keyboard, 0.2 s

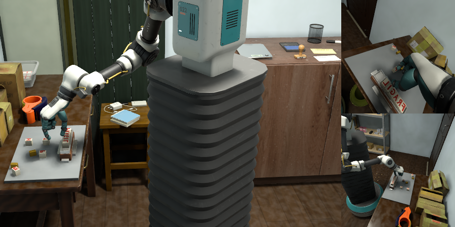R -405 862 1490, 3 100 -4, -85 0 -53, 21, tips 15 22 124, 15 72 125, 6 43 74, -10 40 66, -21 39 59. Base. Camera 1712, 1 46 89, 100 -1 0

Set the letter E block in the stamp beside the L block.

> a17 r4 s3 i3 q14 j3
